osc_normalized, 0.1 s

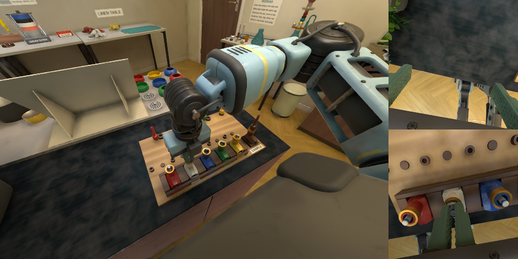R 410 -122 110, 0 0 -100, 0 -100 0, 7. L 438 271 262, 0 0 -100, 0 -100 0, 110. Base. Head -29 48. Camera 221 -38 466, 59 -32 -74, -48 -88 0

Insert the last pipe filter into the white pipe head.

[0.000, 0.000, 0.000, 0.000, 0.000, 0.000, 0.68, 0.000, 0.000, 0.000, 0.000, 0.000, 0.000, -1.00, 0.000, 0.000, 0.000, 0.000, 0.000]
